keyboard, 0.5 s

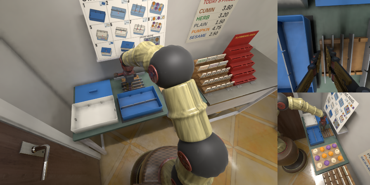R -65 718 540, 0 100 1, -28 -1 96, 15. Base. Camera 768, 0 82 57, 100 0 0

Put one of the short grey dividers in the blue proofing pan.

> f13
